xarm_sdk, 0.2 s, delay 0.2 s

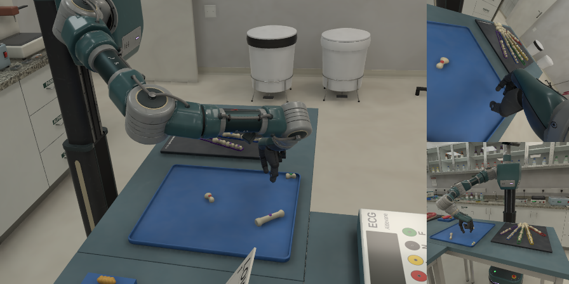R 520 -145 61, 0 0 -100, -50 86 1, 16, tips 15 25 124, 15 69 125, 6 44 74, -10 40 66, -22 39 60. Base. Camera 651 -1130 687, -24 85 -47, 97 24 -6
arm.set_servo_cartesian([520.5, -144.9, 61.0, 179.7, -0.1, -149.7])
arm.set_gripper_position(140)
arm.move_thumb(14.9, 25.3, 124.3)
arm.move_index(15.2, 68.7, 125.1)
arm.move_middle(6.4, 43.6, 74.1)
arm.move_ring(-9.8, 39.8, 66.2)
arm.move_little(-21.6, 39.1, 59.6)
base.move(0.0, 0.0, 0.0)

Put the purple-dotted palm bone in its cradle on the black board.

arm.set_servo_cartesian([537.3, -251.1, 52.9, 179.7, -0.5, -144.0])
arm.set_gripper_position(143)
arm.move_thumb(14.9, 24.8, 124.0)
arm.move_index(14.7, 68.4, 124.9)
arm.move_middle(6.3, 43.5, 74.1)
arm.move_ring(-9.8, 39.9, 65.5)
arm.move_little(-21.4, 39.0, 59.7)
base.move(0.1, 0.0, 0.0)
